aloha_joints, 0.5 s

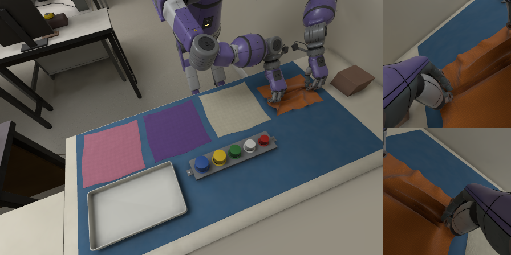R joints 101 -2 -101 89 -144 86 -79, 476 138 19, 0 0 -100, 100 -5 0, 0, tips 15 54 118, 22 57 124, 4 61 123, -12 59 121. L joints 76 76 -73 114 40 -46 54, 484 317 18, 0 0 -100, -100 4 0, 0, tips 17 -47 121, 22 -60 125, 4 -60 123, -13 -58 122. Torso joints 411. Base. Camera 892 -359 674, -53 12 -84, 35 93 -9
[1.331, 1.324, -1.282, 1.989, 0.701, -0.796, 0.938, 0.00, 0.017, -0.047, 0.121, 0.022, -0.060, 0.125, 0.004, -0.060, 0.123, -0.013, -0.058, 0.122, 1.755, -0.028, -1.761, 1.559, -2.512, 1.500, -1.372, 0.00, 0.015, 0.054, 0.118, 0.022, 0.057, 0.124, 0.004, 0.061, 0.123, -0.012, 0.059, 0.121, 0.411, 0.000, 0.000, 0.000]

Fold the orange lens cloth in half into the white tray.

[1.360, 1.346, -1.259, 2.021, 0.755, -0.834, 0.907, 0.00, 0.018, -0.064, 0.112, 0.020, -0.044, 0.119, 0.004, -0.058, 0.122, -0.013, -0.057, 0.122, 1.788, -0.023, -1.734, 1.591, -2.478, 1.533, -1.381, 0.00, 0.018, 0.064, 0.113, 0.020, 0.045, 0.119, 0.004, 0.056, 0.122, -0.012, 0.058, 0.121, 0.411, 0.000, 0.000, 0.000]
